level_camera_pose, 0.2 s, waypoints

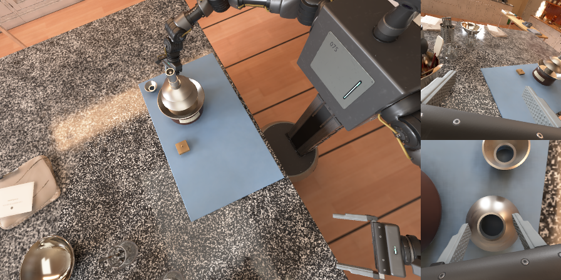R -303 981 717, -27 93 -26, -69 0 73, 69. L 290 626 -75, -92 38 10, 8 -7 99, 110. Camera 1031, -8 94 32, 100 8 0
R424745429473593474431500573069 L572656231408538510508493599110

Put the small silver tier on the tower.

R424745429473593474431500573034
